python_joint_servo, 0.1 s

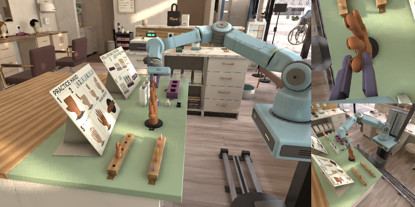R joints 46 71 71 76 -53 79 80, 659 -50 197, -1 57 -82, 100 0 -1, 17. Torso joints 560. Base. Camera 495 876 514, 14 -91 -40, -99 -16 0
arm.servo_j([0.810, 1.238, 1.234, 1.326, -0.932, 1.371, 1.396])
arm.gripper.move(0.017)
torso.move(0.560)
base.move(0.000, 0.000, 0.000)

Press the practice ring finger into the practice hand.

arm.servo_j([0.809, 1.243, 1.230, 1.327, -0.932, 1.366, 1.395])
arm.gripper.move(0.000)
